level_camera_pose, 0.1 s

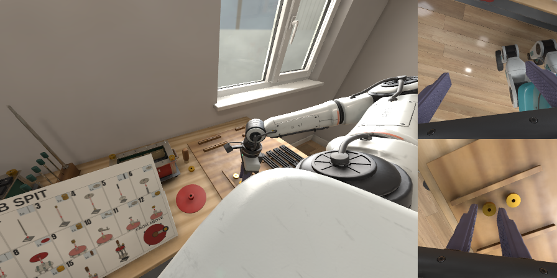R 149 510 368, 0 100 0, 5 0 100, 34. L -312 195 -197, 0 100 0, 61 0 79, 128. Base. Head -52 38. Camera 560, 0 61 79, 100 0 0
R537628342500600500505500600034 L422549201500600500561500579128 B500500500 E500500

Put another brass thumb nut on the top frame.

hold
